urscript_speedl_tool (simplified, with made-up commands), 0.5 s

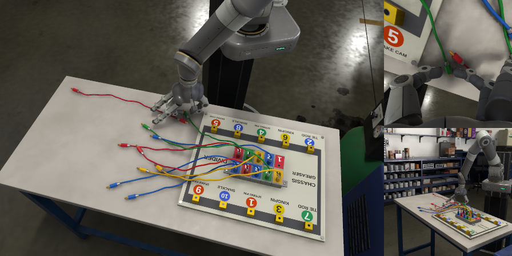R -23 899 687, -5 100 -1, -98 -5 -20, 22, tips 0 -24 158, 30 125 157, 0 22 160, -30 125 157. Base. Camera 919, 0 83 56, 100 0 0

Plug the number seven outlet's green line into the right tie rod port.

speedl(in_tool([0.002, -0.001, 0.024, 0.00, 0.00, 0.01]), a=5)
rq_move(218)
set_thumb([0.000, 0.000, 0.000])
set_index([0.000, 0.000, 0.000])
set_middle([0.000, 0.000, 0.000])
set_ring([0.000, 0.000, 0.000])
set_base([0.000, 0.000, 0.000])
